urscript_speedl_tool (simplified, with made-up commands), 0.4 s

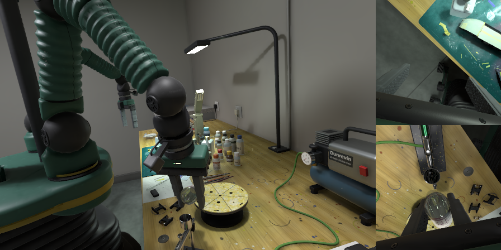R -23 277 444, 7 97 25, -96 0 29, 37. L -358 211 1172, 0 100 0, 69 0 -73, 110. Base. Camera 1162, -2 21 98, 99 11 0

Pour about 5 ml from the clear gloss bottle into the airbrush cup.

right: speedl(in_tool([0.000, 0.003, 0.031, 0.00, -0.34, 0.00]), a=5)
right: rq_move(176)
left: speedl(in_tool([0.000, 0.001, 0.000, 0.00, 0.00, 0.00]), a=5)
left: rq_move(0)
set_base([0.000, 0.000, 0.000])
